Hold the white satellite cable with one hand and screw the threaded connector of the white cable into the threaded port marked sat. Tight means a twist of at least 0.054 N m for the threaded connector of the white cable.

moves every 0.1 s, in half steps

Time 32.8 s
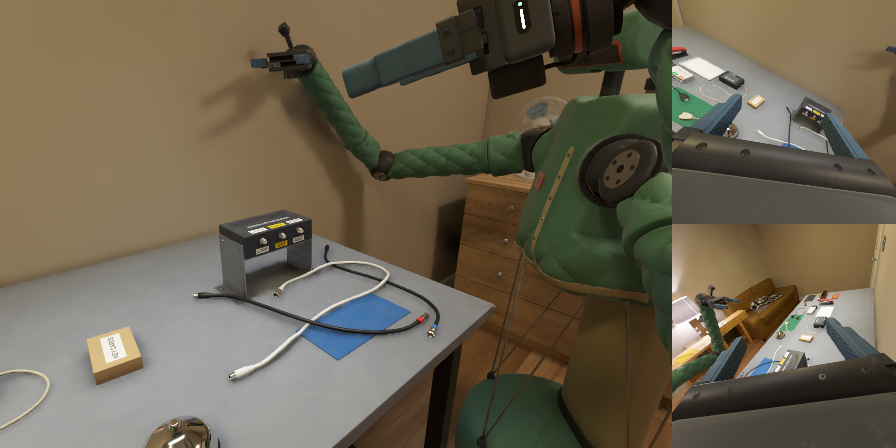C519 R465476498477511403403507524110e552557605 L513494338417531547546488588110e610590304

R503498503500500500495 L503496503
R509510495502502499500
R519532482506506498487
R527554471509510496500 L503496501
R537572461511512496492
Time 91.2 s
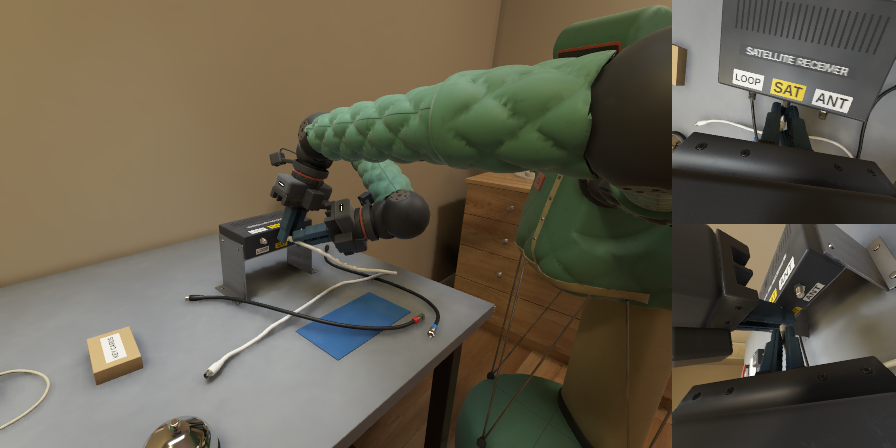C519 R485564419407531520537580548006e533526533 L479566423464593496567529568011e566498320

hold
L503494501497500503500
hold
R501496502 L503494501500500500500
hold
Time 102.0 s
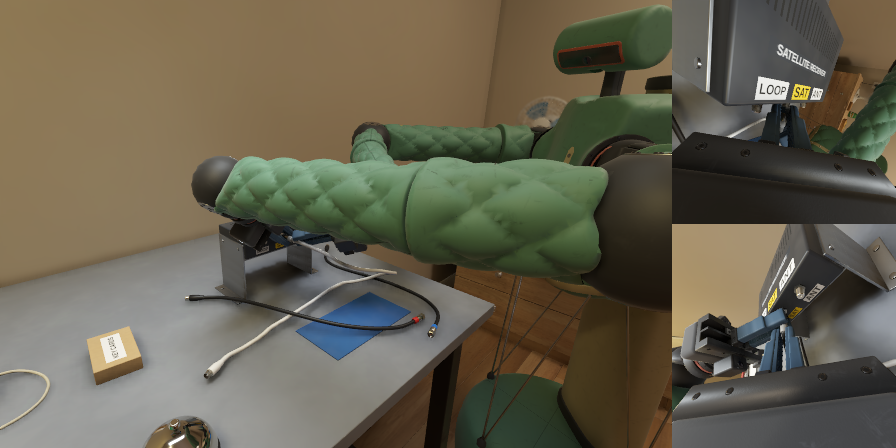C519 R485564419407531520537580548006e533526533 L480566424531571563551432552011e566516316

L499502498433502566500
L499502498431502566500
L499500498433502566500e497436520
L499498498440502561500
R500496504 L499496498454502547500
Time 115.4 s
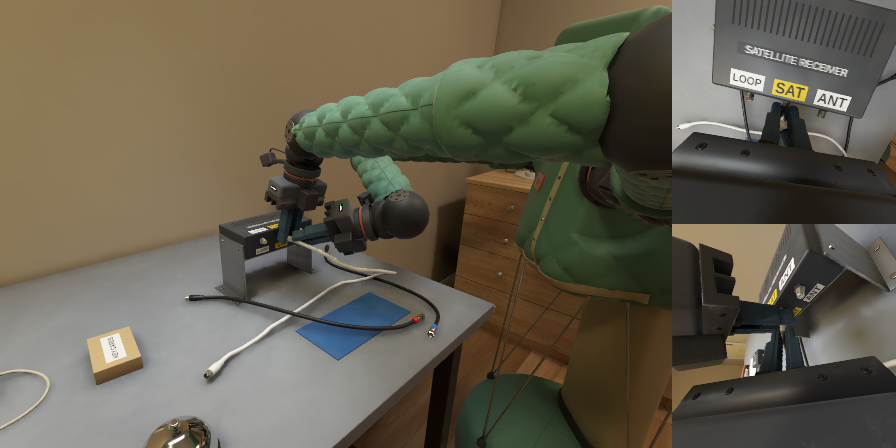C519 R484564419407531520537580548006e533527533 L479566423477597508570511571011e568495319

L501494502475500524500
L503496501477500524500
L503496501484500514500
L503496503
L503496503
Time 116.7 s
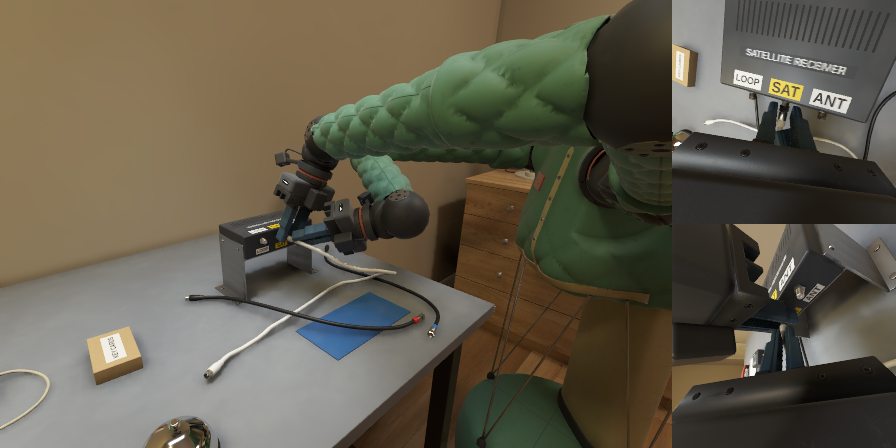C519 R484564420407531520537580548006e533526533 L479566423462592493567533567019e567491322

L503496503511500489500
L503498503524500478500
L503498501528498472500
L505498502530500472500e501524491
L504494505530500472500
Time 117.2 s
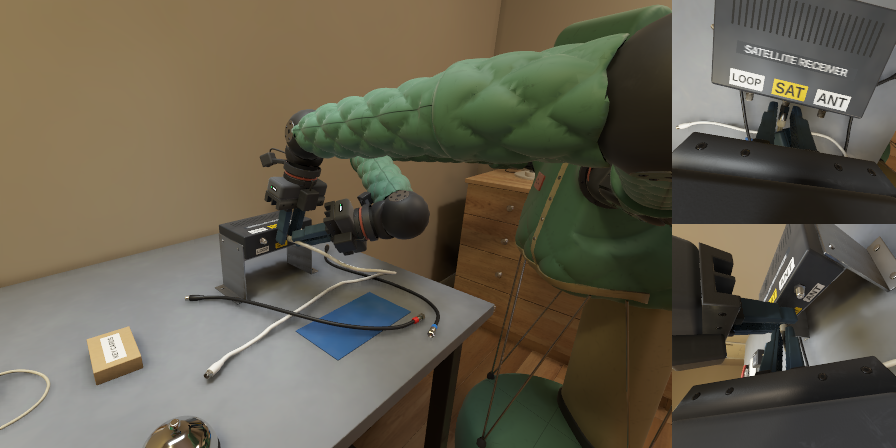C519 R484564419407531520537580548006e533527533 L480566423479597511570507571019e568496319

L504494505526500473500
L503496503517500483500
hold
hold
L503496503500500500481
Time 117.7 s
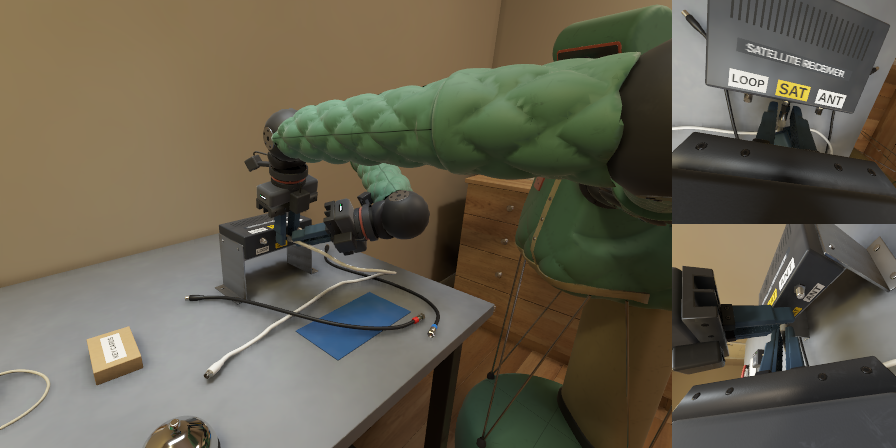C519 R484564419407531520537580548006e533526533 L480566424492597524570489571019e569499317

hold
hold
hold
hold
hold
L503498503498500501500
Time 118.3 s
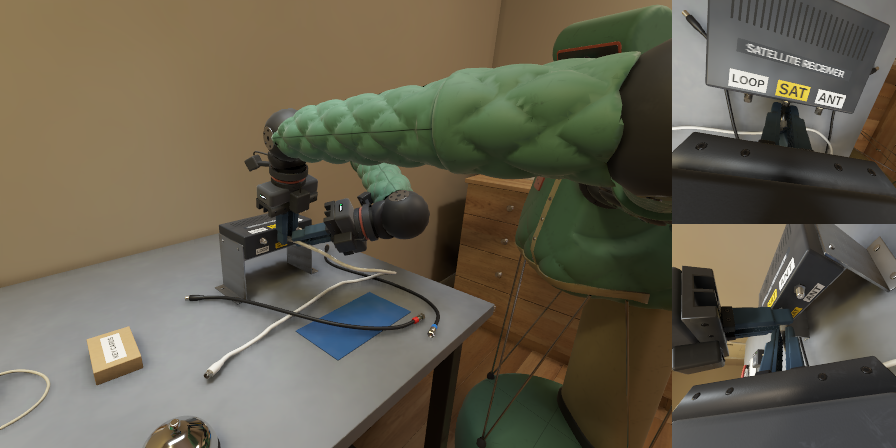C519 R484564419407531520537580548006e533526533 L480566424492597524570489571011e569499317

L503498501494500507500
L503498501489500511500
L503498501487500511500
L503498501487500511500
hold
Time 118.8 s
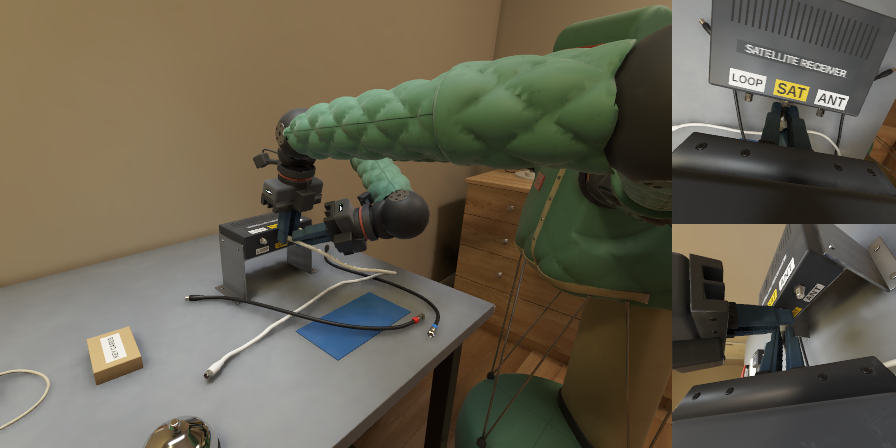C519 R484564419407531520537580548006e533527533 L480566423482597514570502571011e569497318

hold
hold
R501496504500500500524 L503496501498500501513
hold
hold
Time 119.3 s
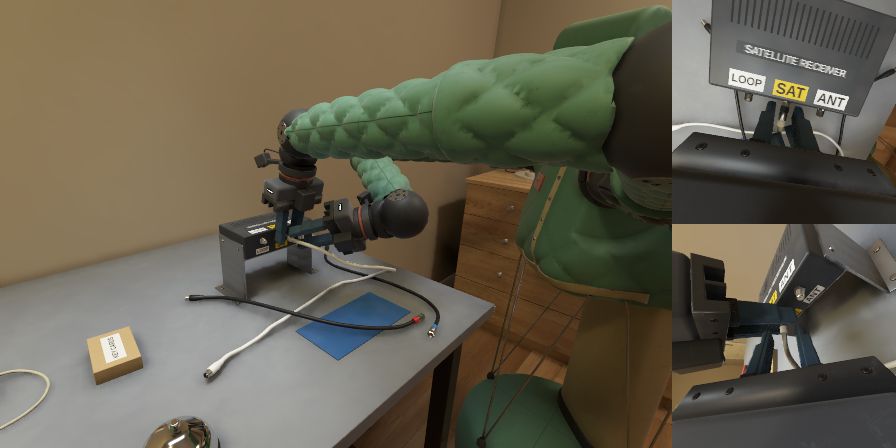C519 R484564420407531520537580548030e533526533 L480566424482597514570503571024e568496319

hold
R502496499 L503498501
hold
R508492504 L504490500
R517488506 L506476498
R532478511500500500507 L505456492500502500508
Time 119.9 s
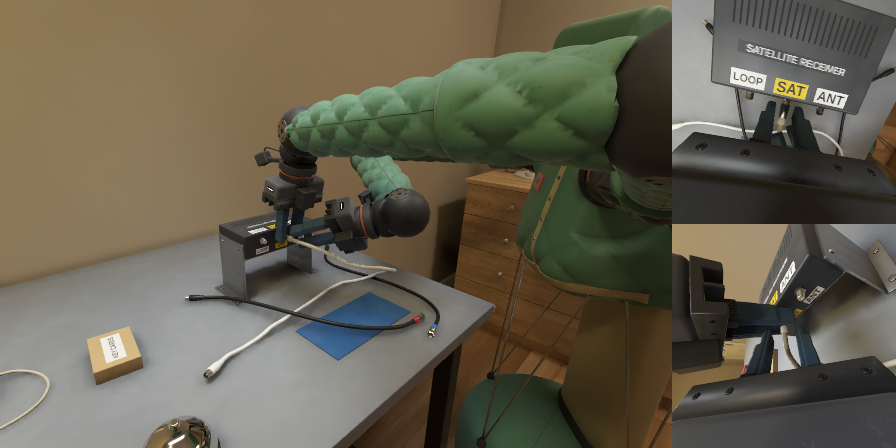C519 R485563420407531520537580548030e533526534 L480565423482597514570503571024e569496318

R549466516 L504436482
R560458518500502500519e503458503 L494420472500500500526e511486496
R568454522e504436500 L482412462e512482498
R565454520500500500508e505450502 L478416459500500500510e508484499
R556464518e502478506 L480430463e504490500
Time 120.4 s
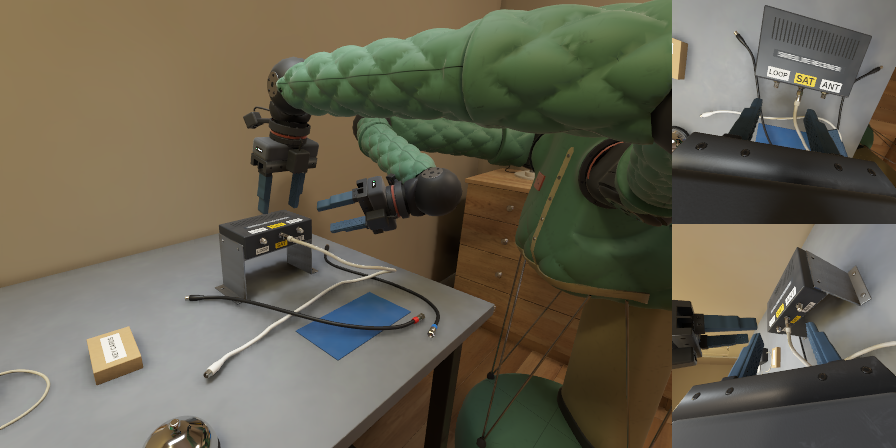C519 R501553424407531520537580548060e533514536 L477545415482597514571502571060e574492316

R537476514 L485452476
R517488506 L495478491
L500492500
hold
hold
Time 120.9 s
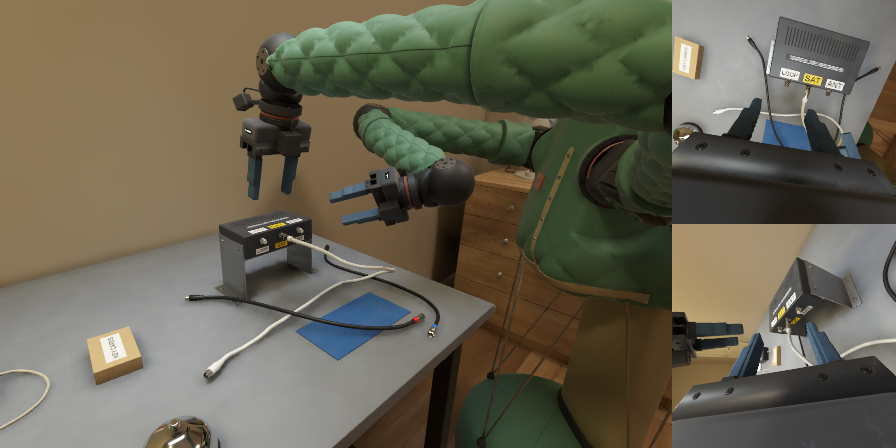C519 R505550426407531520537579548060e534513537 L475539411483597514571502571060e575490316

hold
hold
L503496503
hold
hold
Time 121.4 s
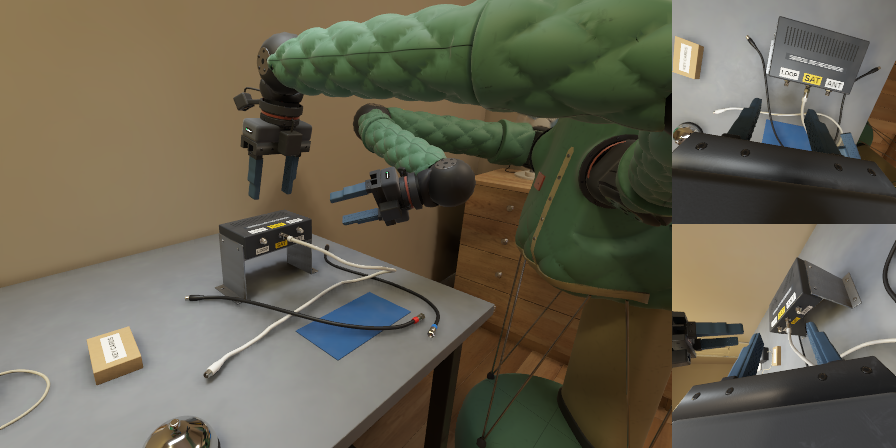C519 R505550426407531520537579548060e534513537 L475539411482597514571503571060e575490316

hold
hold
hold
hold
hold
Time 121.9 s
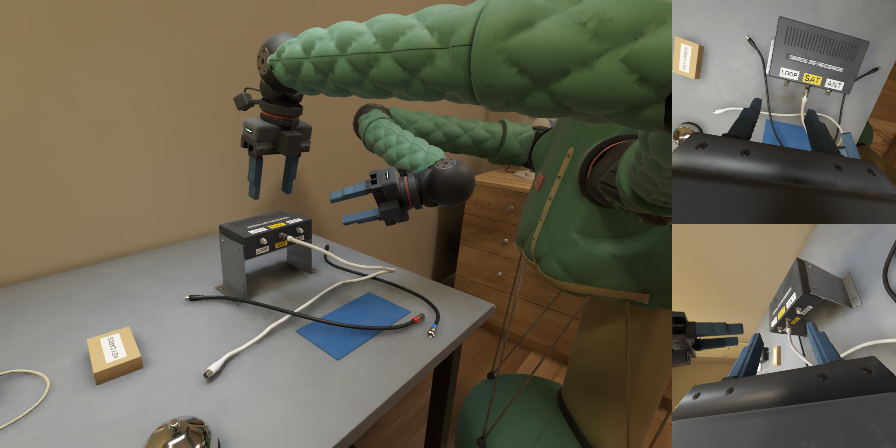C519 R505550426407531520537579548060e534513537 L475539411482597514571503571060e575490316

done
